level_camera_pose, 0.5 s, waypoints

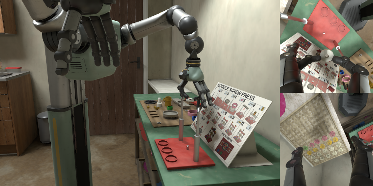R -98 29 400, 0 100 0, 33 0 94, 126, tips 0 -75 145, 23 74 147, 0 74 147, -23 74 147. L 222 233 882, 0 100 2, -67 -1 74, 27, tips 0 24 129, 23 -80 145, 0 -21 130, -23 -79 145. Base. Camera 469, 0 22 98, 100 1 0
R476507350500600500533500594126t500500500i500500500m500500500r500500500 L556558471500600502433499574027t500500500i500500500m500500500r500500500 B500500500

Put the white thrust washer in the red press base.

L551595463500600501411499546012t500496498m500506498
